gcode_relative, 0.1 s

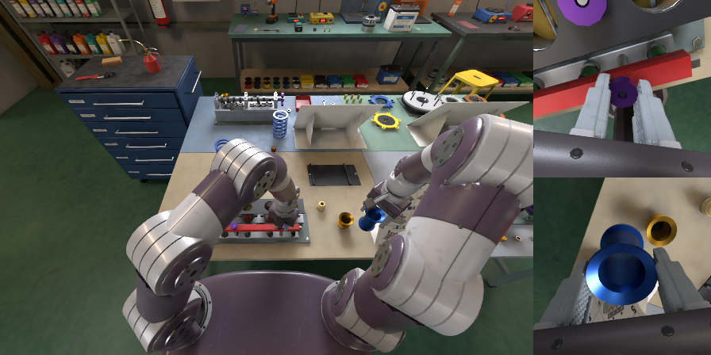R 329 -353 1005, 0 1 -100, 81 58 0, 61. L 349 -61 885, 0 0 -100, -45 -89 0, 26. Base. Head 0 52. Camera 17 -4 1606, 61 0 -79, 0 -100 0

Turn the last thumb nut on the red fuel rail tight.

T1 G91 G1 X0.0 Y0.0 Z0.0 A0.0 B0.0 C0.0 S50.8
T2 G91 G1 X0.1 Y0.0 Z0.0 A0.0 B0.3 C0.1 S37.2
